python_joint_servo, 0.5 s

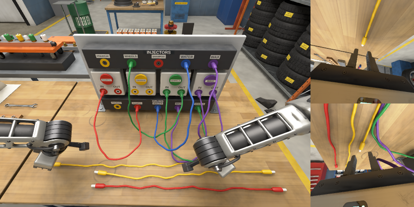R joints 80 35 -126 124 -134 93 -17, 324 -226 57, 26 -46 -85, 87 50 0, 35. L joints 82 59 -125 117 -130 89 -19, 323 379 61, 2 57 -82, -100 2 -1, 25. Torso joints 480. Base. Head 0 46. Camera 120 0 555, 70 0 -72, 0 -100 0
right.servo_j([1.393, 0.607, -2.195, 2.162, -2.330, 1.622, -0.299])
right.gripper.move(0.035)
left.servo_j([1.437, 1.033, -2.183, 2.049, -2.262, 1.546, -0.335])
left.gripper.move(0.025)
torso.move(0.480)
base.move(0.000, 0.000, 0.000)
head.move(0.000, 0.802)

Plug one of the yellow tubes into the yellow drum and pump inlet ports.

right.servo_j([1.306, 0.564, -2.225, 2.034, -2.397, 1.549, -0.300])
